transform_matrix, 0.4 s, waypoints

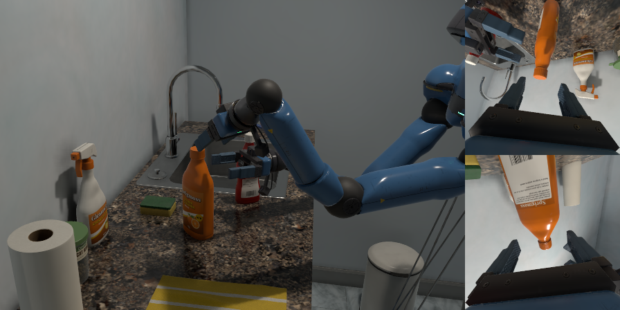R 724 219 187, 78 62 8, -62 79 0, 94. L 735 312 293, 59 -48 -65, 63 77 0, 66. Camera 516 1328 681, 15 -91 -38, -98 -17 2
right matrix: 0.059 -0.619 0.783 0.724 0.050 0.785 0.617 0.219 -0.997 0.003 0.077 0.187; gripper: 0.094
left matrix: -0.505 0.633 0.587 0.735 0.413 0.774 -0.480 0.312 -0.758 0.000 -0.652 0.293; gripper: 0.066

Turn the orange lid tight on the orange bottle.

right matrix: 0.059 -0.619 0.783 0.724 0.049 0.785 0.617 0.219 -0.997 0.003 0.077 0.187
left matrix: -0.505 0.634 0.586 0.733 0.413 0.774 -0.480 0.311 -0.758 0.000 -0.652 0.295
